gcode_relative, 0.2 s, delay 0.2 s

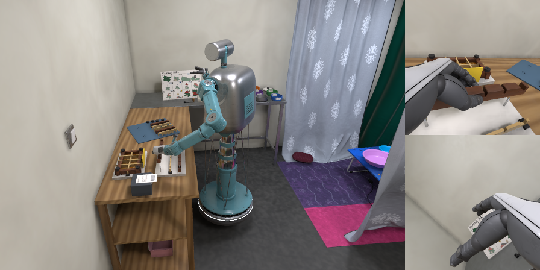R 499 -326 402, 97 23 7, 22 -97 11, 96, tips 15 -12 123, 21 106 124, 4 106 125. L 229 519 109, 46 -64 -62, -81 -58 0, 14, tips 15 -33 124, 22 -62 125, 4 -63 125. Base. Camera -785 1673 1020, 46 -76 -47, -86 -51 -1

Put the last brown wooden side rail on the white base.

T2 G91 G1 X0.0 Y0.0 Z0.0 A0.0 B0.0 C0.0 S0.0
